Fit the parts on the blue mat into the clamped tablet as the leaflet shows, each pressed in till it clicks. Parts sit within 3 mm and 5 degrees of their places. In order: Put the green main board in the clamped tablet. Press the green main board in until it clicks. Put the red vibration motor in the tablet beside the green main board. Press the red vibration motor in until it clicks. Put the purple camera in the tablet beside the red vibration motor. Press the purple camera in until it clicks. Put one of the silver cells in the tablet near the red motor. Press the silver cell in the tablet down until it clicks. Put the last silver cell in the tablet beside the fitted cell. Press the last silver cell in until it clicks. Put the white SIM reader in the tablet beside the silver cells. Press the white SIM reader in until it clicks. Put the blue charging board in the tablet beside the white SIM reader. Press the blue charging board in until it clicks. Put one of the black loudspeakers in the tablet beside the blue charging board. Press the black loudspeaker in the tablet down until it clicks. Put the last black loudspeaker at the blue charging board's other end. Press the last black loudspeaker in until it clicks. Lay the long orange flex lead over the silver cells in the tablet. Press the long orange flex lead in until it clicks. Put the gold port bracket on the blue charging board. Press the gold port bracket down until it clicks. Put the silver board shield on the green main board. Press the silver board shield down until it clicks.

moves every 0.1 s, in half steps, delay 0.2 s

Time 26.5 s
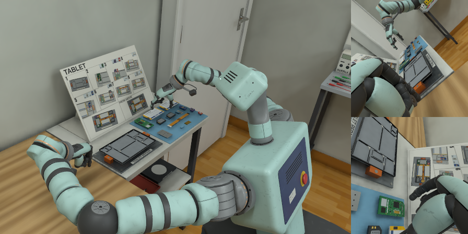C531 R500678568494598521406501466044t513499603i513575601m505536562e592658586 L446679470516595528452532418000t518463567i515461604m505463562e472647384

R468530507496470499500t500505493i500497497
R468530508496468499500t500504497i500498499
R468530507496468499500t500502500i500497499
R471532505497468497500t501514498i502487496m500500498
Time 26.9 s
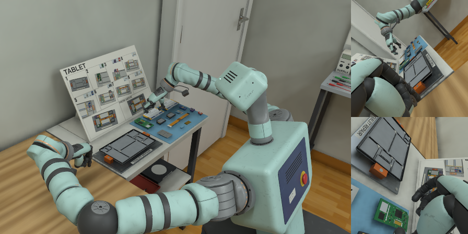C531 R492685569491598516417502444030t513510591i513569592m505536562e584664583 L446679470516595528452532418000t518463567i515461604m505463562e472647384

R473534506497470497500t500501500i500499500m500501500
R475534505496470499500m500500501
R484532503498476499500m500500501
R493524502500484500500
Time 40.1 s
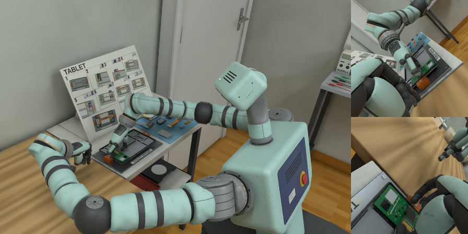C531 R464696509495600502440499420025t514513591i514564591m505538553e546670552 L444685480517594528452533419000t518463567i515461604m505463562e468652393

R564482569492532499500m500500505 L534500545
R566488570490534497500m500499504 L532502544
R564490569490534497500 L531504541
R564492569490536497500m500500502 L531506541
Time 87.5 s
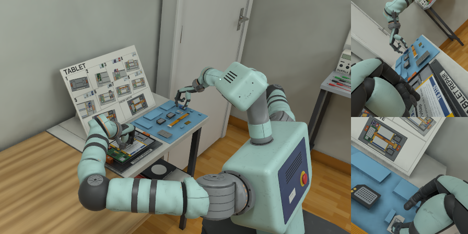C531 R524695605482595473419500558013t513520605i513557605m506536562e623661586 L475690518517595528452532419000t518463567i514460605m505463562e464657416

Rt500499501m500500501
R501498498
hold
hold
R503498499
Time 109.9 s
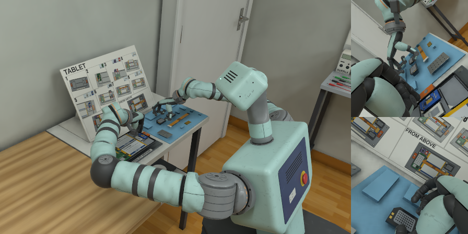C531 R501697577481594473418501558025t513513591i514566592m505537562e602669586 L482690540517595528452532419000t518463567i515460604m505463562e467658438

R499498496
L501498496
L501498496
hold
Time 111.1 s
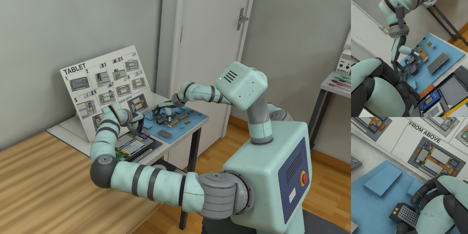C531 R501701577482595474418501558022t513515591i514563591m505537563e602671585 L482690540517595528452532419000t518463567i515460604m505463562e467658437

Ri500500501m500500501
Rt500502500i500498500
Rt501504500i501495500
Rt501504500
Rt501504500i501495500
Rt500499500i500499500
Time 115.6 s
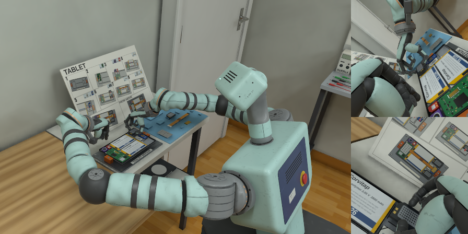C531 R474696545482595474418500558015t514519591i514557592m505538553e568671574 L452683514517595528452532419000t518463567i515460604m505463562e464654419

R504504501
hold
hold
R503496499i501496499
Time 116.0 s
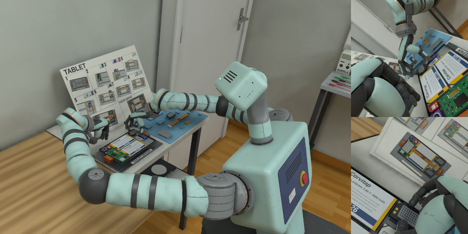C531 R474698545482594472417501556015t514519591i514557592m505538553e569673574 L452683514517595528452532419000t518463567i515460604m505463562e464654419

Rt500501500i500499500
R503492499t500499500i500501500
R502488501t500498500 L507496504
R510476509t500497500i500502500 L521498526
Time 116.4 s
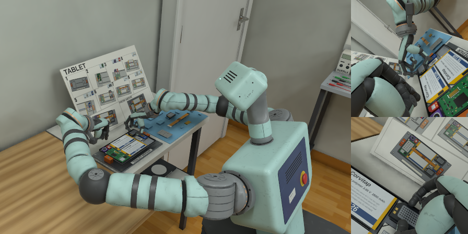C531 R474698545482594472417501556015t514519591i514558592m505538553e569672574 L452683514517595528452532419000t518463567i515460604m505463562e464654419

R520464521i500504500m500499503 L540502553
R540464545i499503500m500499506 L554504574
R558472567m500498506 L559506584
R570482577500502500500m500500505 L561510585
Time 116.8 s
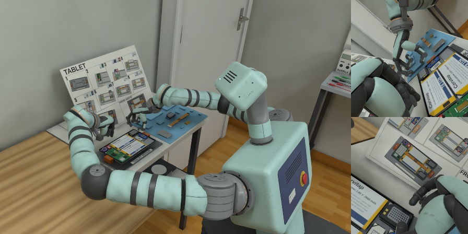C531 R477693549482594472417501556019t514517591i514560592m505537554e571670575 L458684522517595527452532419000t518463567i515460604m505463562e464655424

R571488580m500500504 L560516580
R570494582 L549522564
R569500579t500500499 L533528547
R568506577m500500501 L518526523
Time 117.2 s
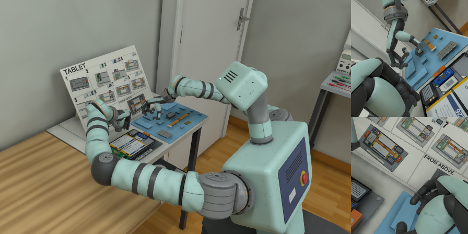C531 R493690569482594472418501557019t514516591i514561592m505536561e592667585 L471689542517595527452532419000t518463567i515460604m505463562e468657441

R566510574502502501500 L507522504
R557512565 L501518496
R546518553 L499516496
R531522535 L499514496
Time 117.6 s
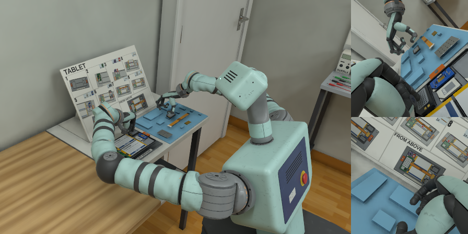C531 R506692584481594473418500558019t514517590i514561592m505536562e605666587 L473694545517595527452532419000t518463567i515460604m505463562e470660444

R517522520e509518497 L501518498
R508514509501500498500 L501524498
L501526498
Li500499500
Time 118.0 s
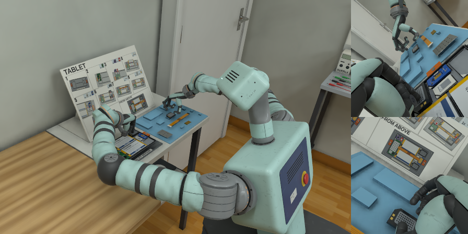C531 R512696591481594473418500558019t514517590i514561592m505536562e613667586 L473695545517594529452533419000t518463567i514460605m505463562e470661444

L500524500
L502508501i500499500
L501488498
L496470492
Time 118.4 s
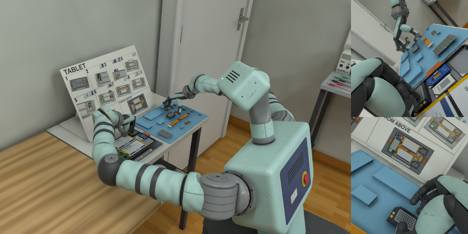C531 R512697591481594473418500558019t514517590i514561592m505536562e613667586 L473695545517594529452533419000t518463567i514459605m505463562e470662445

L494454486
L498464487i500499501
hold
Li500499500
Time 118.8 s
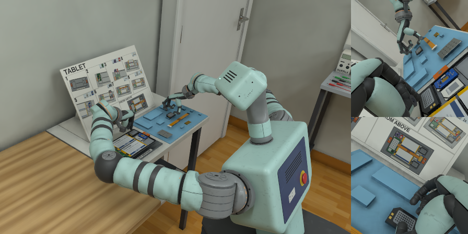C531 R512697591481594473418501558019t514517590i514561592m505536562e613667586 L472690544517595528452532419000t518463567i515461604m505463562e469658443

hold
L501498496
hold
R499496496
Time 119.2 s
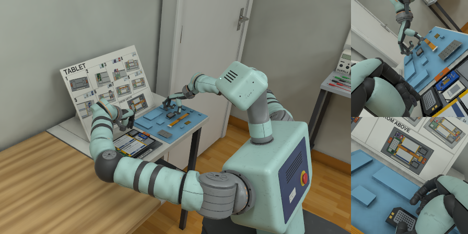C531 R512697591482594473418501558019t514517590i514561592m505536562e614667586 L472689544517595528452532419000t518463567i515460604m505463562e469658443

R499496496
hold
hold
hold
R501508496
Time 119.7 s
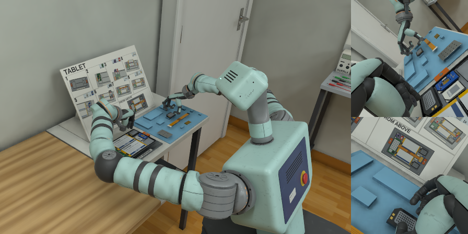C531 R512697591481594473418501558019t514517590i514561592m505536562e613667586 L472689544517595528452532419000t518463567i515460604m505463562e469658443

R501518496
R501518498502500501500
R501512498
hold
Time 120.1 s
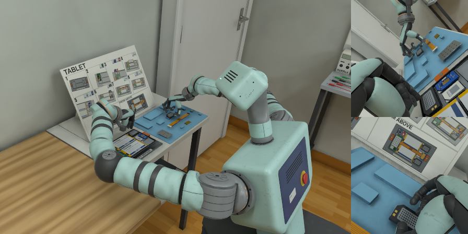C531 R512700591481594473418500558019t514517590i514561592m505536562e614668586 L472689544517595528452532419000t518463567i515460604m505463562e469658443

R501498498
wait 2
Rt500503500i501497500
Rt500505500i501495500
Ri501495500
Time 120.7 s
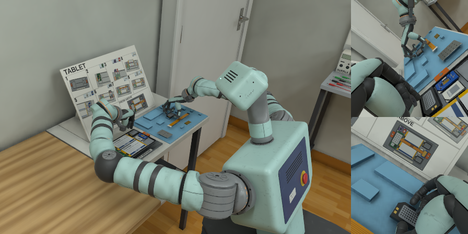C531 R512701591481595473418500558019t514517590i514561592m505536562e614669586 L472689544517595528452532419000t518463567i515460604m505463562e469658443

Ri500495500
Rt500500499i500498499
Rt500502499i500496498m500500498
Rt500503499m500500497
Rt500505499i501496499
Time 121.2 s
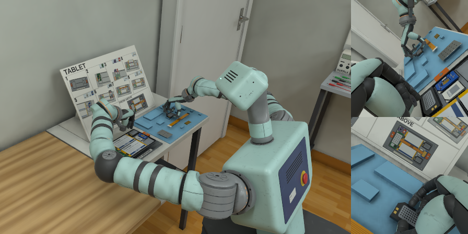C531 R512701591481595473418500558015t514519591i514557592m505536562e614669586 L472689544517595528452532419000t518463567i515460604m505463562e469658443

Ri501495498m500500497
Rm500500497
hold
R501496498m500500497 L501496492
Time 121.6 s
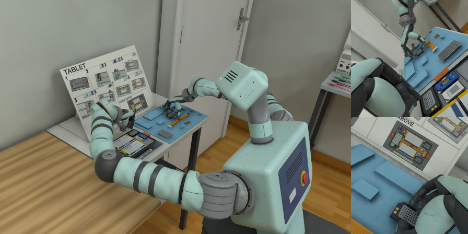C531 R512701591481595473418500558014t514520591i514558592m505536559e614669586 L472689544517595528452532419000t518463567i515460604m505463562e469658443

R499486496 L500492468
R497474491 L496488442
R493468475m500501498 L494486420
R486468458 L494486410
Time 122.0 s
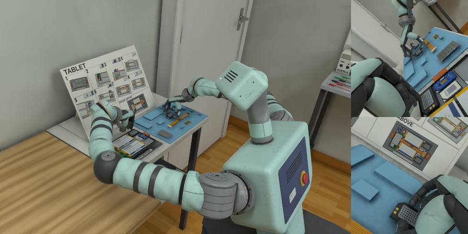C531 R512700591481595473418500558014t514520591i514557592m505536555e613669586 L472689541516595528452532419000t518463567i515460604m505463562e468657440

R479474441 L492486407
R473478428 L492484407
R468482418 L493486412
R466486409 L495486418
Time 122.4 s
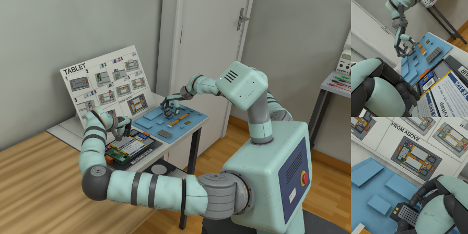C531 R509695582481595474418500558015t514520591i514557592m505537554e610667586 L470686523516595528452532419000t518463567i515460604m505463562e464656421

R467490407 L496488434
R465494407 L497490451
R466498409 L498496472
R469500414
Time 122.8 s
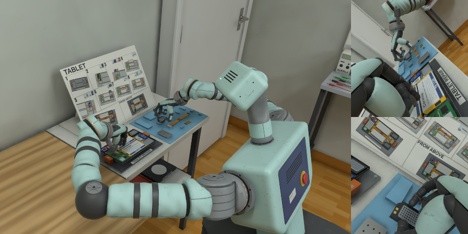C531 R501692563481595474418500558015t514520591i514557592m505537554e598667586 L469684506516595528452532419000t518463567i515460604m505463562e465654405

R473502422
R476504431
R482506446
R486508458
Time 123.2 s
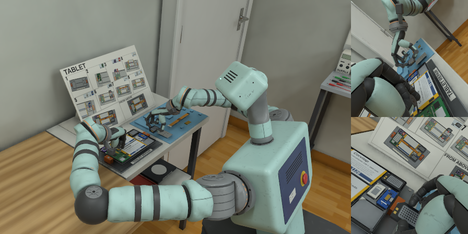C531 R494693544481595474418500558015t514520591i514557592m505537554e583669582 L468684502517595528452532419000t518463567i515460604m505463562e466653402

R491512470
R495512482
R499506491
hold
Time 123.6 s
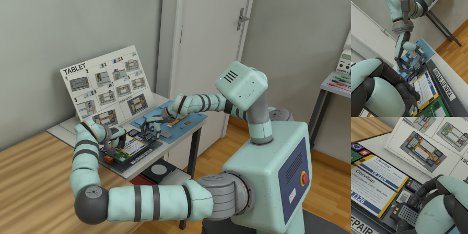C531 R490695534481595474418500558015t514520591i514557592m505537554e575671578 L468684502517595528452532419000t518463567i515460604m505463562e466653402

R503496499
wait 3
R504498501
R503498503500502500500
hold
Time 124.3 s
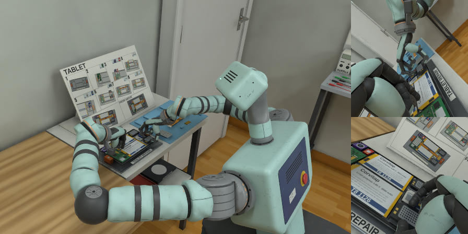C531 R490696533481595474418500558015t514520591i514557592m505537554e575672577 L468684502517595528452532419000t518463567i515460604m505463562e466653402

hold
R503496499 L503496499
hold
R503498499
R503502499496498499500
R503504499494498498500
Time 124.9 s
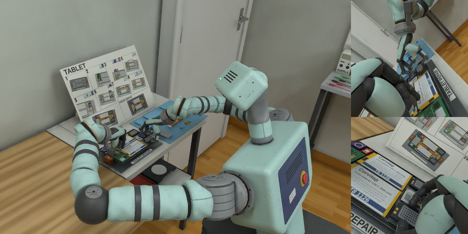C531 R490697534481595474419500558015t514520591i514557592m505537554e575672577 L468684502517595528452532419000t518463567i515460604m505463562e466653402

R504504499496500499500
R504502499498500499500
hold
hold
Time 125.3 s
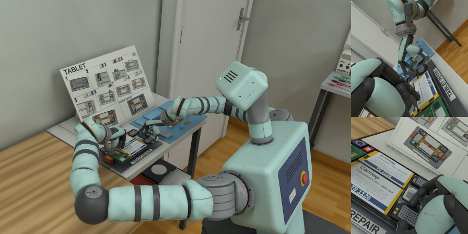C531 R490698534482594471418503558015t514520591i514557592m505537554e575673577 L468684502517595528452532419000t518463567i515460604m505463562e466653402

R503496499t500504498i500496499m500500499
Rt500501500i500499500m500500499
R503494499t500499500i500501500m500500501
R502488501t500498500i500501500m500500501
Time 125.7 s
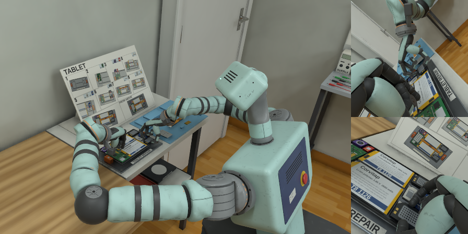C531 R490698534483594471418503558015t514520591i514558592m505537553e576673577 L468684502517595528452532419000t518463567i515460604m505463562e466653402

R506476506t500497500i500502500
R513468517t500498500i500503500m500499503 L507496504
R527468540m500500505 L522498528
R539472561m500500505 L540502553
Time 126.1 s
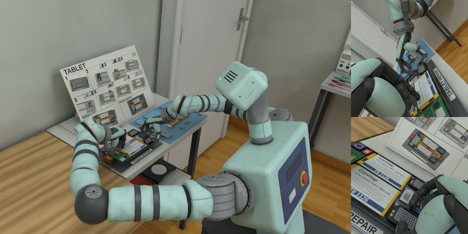C531 R491695535483594471418503558018t514517591i514559592m505537554e576671578 L469684502517595528452532419000t518463567i515460604m505463562e466653402

R550480573502500501500m500500505 L552504574
R553488578m500500504 L559506584
R552494580t500501500e579498517 L561510585
R552498580503500499500 L558516582
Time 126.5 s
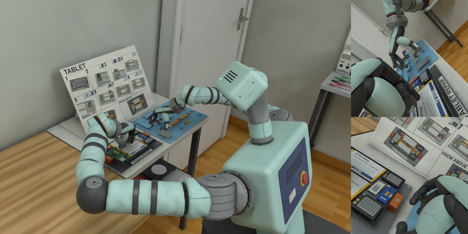C531 R500690548482594472418502558019t514517591i514561592m505537560e588667583 L477685515517595527452532419000t518463567i515460604m505463562e464654411

R553500578 L548522566
R551504577502500501500 L536526545
R547508574 L518526523
R545512569 L505524504
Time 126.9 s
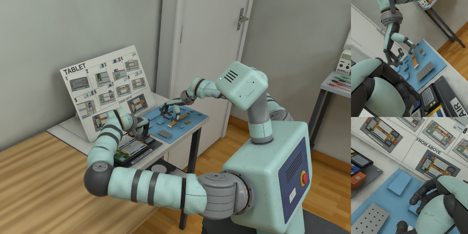C531 R511691566482594472418502557018t514518591i514561592m505537562e606665587 L488690532517595527451532419000t518463567i515460604m505463562e465656428

R538516557503502499500 L501518498
R529518545 L501516498
R520518530502500501500 L501516496
R513518517 L501520496i499497501
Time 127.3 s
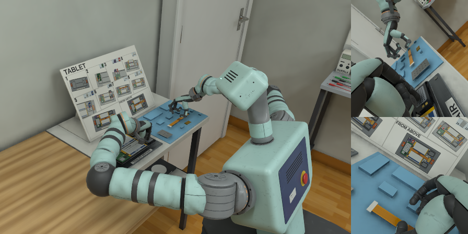C531 R520694581482595473418501558018t514518591i514561592m505537562e620662586 L490695534517595528452532419000t518463567i515460604m505463562e466659431

R504512508 L501524498
R499504502 L500528500
L502528501
L502524501
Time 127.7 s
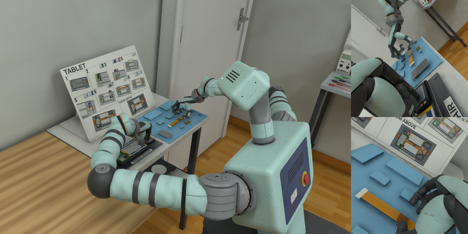C531 R522697584482595474418500558018t514518591i514561592m505537562e624663585 L489695533517594529452533419000t518463567i514458605m505463562e466660430

L502508501i500499500
L502490501
L497470495
L496456486i500502500
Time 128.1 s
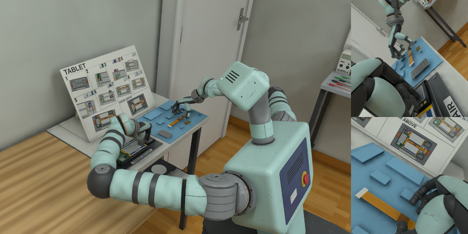C531 R522698585482595474418500558018t514518591i514561592m505537562e623663586 L489695533517594528452533419000t518463567i514458605m505463562e466661431

L499466485i500501500
Li500502500
hold
hold
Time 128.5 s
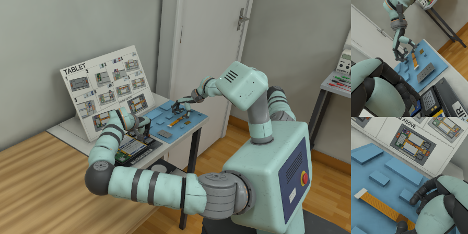C531 R522697585482595474418500558018t514518591i514561592m505537562e624662586 L489689532516595528452532419000t518463567i514459605m505463562e465657429

hold
hold
R499496496 L499496496
hold
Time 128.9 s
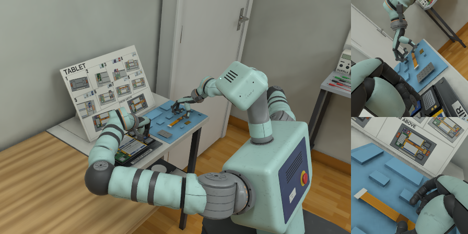C531 R522698585482595474418500558018t514518591i514561592m505537562e624662585 L488689532517595528452532419000t518463567i514459605m505463562e465656429

hold
hold
R503508497t500505500i500495500
R503518497
R501518498i500495500
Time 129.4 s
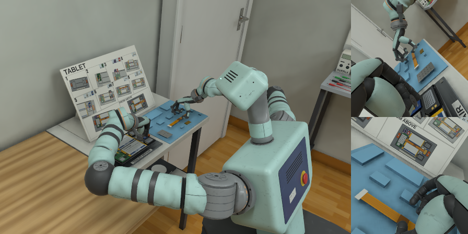C531 R522698585482595474418500558018t514518591i514561592m505537562e623662586 L488689532517595528452532419000t518463567i514459605m505463562e465656429

R500512500i500496500
Rt500502500
hold
R503498497t500499499i500498499
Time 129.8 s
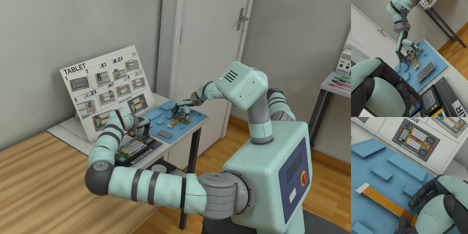C531 R522702585482595474418500558011t514523591i514555592m505537562e624664585 L488689532517595528452532419000t518463567i514459605m505463562e465656429

Rt501501498i501496498m500500499
R501496498t501503500i501497500m500500501
Ri500496500m500500501
Rt500504501i500496501
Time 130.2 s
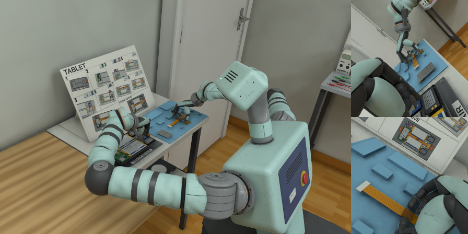C531 R522702584482595474418500558009t514523590i515553591m505537562e624665585 L488689532517595528452532419000t518463567i514459605m505463562e465656429

Rt500503500i500495500
Rt500503500i501495500
Rt500500499i501498499m500500499
Rt500503497i501496497m500500497
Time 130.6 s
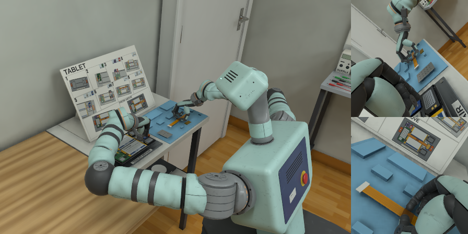C531 R522702585482595474418500558003t515527591i515549593m505537562e624664585 L488689532517595528452532419000t518463567i514459605m505463562e465656429

hold
Rt500506497i500495497m500500497
Rm500500497
Ri501495498
Rm500500497
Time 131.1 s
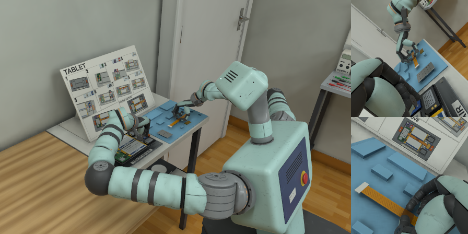C531 R522702585482595474418500558004t515526590i515548592m505537559e624665585 L488689532517595528452532419000t518463567i514459605m505463562e465657429

Rt501504499i501496499
R501496498t500503499i500497499m500500498 L497498495
R499486496 L480494477
R494474492m500500501 L460490455
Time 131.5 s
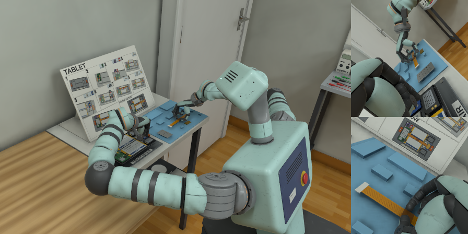C531 R522702585482595474418500558004t515526591i516548592m505537556e624665585 L488689532517595528452532419000t518463567i514459605m505463562e465656429

R484470478 L445486442
R472470462 L439488436
R460474449 L437488435
R448476439 L437488435
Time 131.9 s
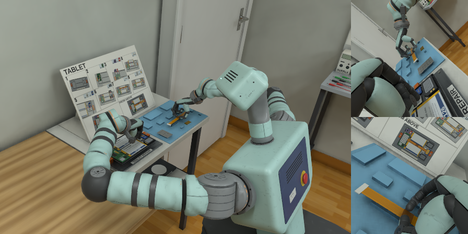C531 R520698583482595474418500558004t515526591i515548592m505537556e622664586 L480688524516595528452532419000t518463567i514459605m505463562e464656421

R441480430 L435486435
R437482423 L437486435
R435486420t501504499i501496498 L440488439
R435488420t501505498 L445488442
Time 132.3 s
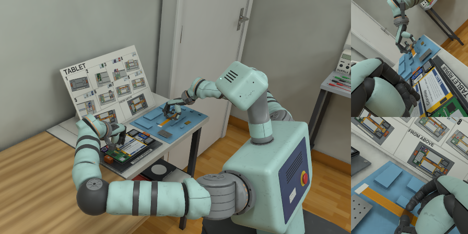C531 R509694570482595474418501558004t515526591i515548592m505537556e607666586 L466686509517595528452533419000t518463567i514459605m505463562e465655409

R437490423i501495497m500500499 L456488454
R437494423t500506498m500501498 L469492467
R439496423500500500500i501494497m500500498 L485494482
R439498428m500500498 L498496493
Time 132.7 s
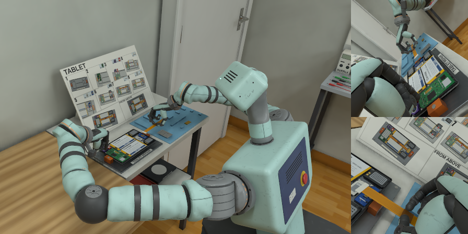C531 R494691552482595474418501558003t515526591i515548592m505537556e587668583 L453683497517595528452533419000t518463567i514459605m505463562e466654402

R446500434m500500498
R456502442
R465506453
R470506463
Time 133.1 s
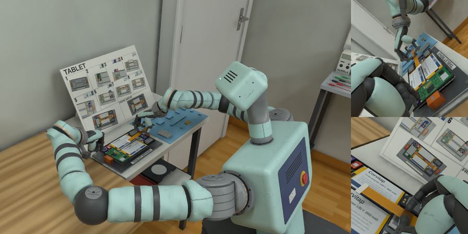C531 R481692536483595474418501558004t515526591i515548592m505537554e568669574 L451683495517595528452532419000t518463567i514459605m505463562e466653401

R481510475
R488510484
R496504492
hold
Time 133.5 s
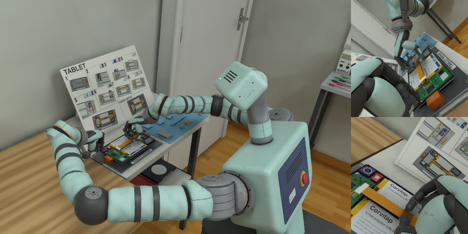C531 R473694528483595474418501558004t515526591i515548592m505537553e560670568 L451683495517595528452532419000t518463567i514459605m505463562e466653401

hold
hold
hold
R505496504 L503496503
hold
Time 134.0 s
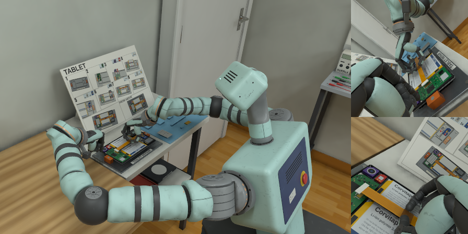C531 R473695527482595474418501558004t515526591i515548592m505537553e559671567 L451683495517595528452532419000t518463567i514459605m505463562e466653401

hold
hold
R502504501497500501500
R502510501496500501500
